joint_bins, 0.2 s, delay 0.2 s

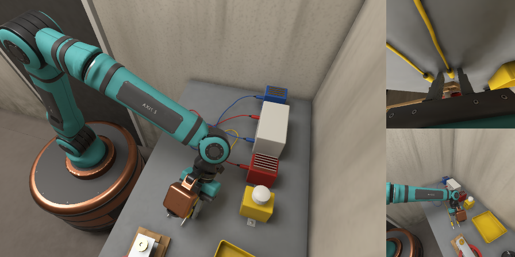R joints 25 15 102 -41 74 114, 626 -417 16, -35 -54 -77, 84 -54 0, 30. Camera 672 -634 702, -4 61 -79, 100 0 -5

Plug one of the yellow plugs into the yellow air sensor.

128 128 128 128 128 128 0
